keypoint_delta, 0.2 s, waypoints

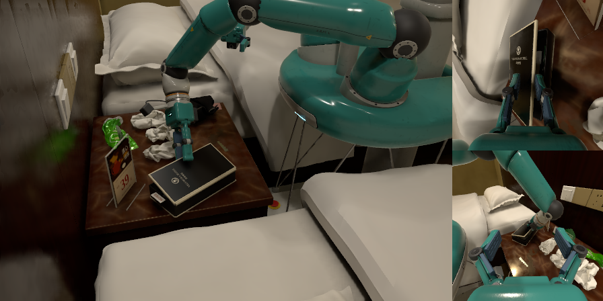R -9 373 1092, -27 7 -96, -96 -2 27, 96. L -109 566 813, 12 74 -67, -55 61 57, 28. Camera 608, 0 56 83, 100 0 0

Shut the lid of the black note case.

R500500500500500500500500500 L497511504499499498499498499
